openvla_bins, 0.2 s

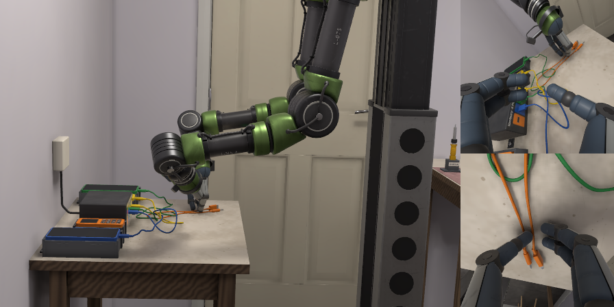R -92 152 2060, -3 99 16, -41 -16 90, 12, tips 0 -15 145, 12 13 146, -12 14 146. L -132 71 1828, -19 10 98, 74 67 8, 24, tips 0 21 129, 12 -20 131, -12 -20 131. Base. Camera 1347, 3 -98 -17

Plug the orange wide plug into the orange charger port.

128 128 128 128 128 128 7 128 132 128 128 125 128 128 125 128 128 128 128 128 128 128 49 128 128 128 128 128 128 128 128 128 128 128 128
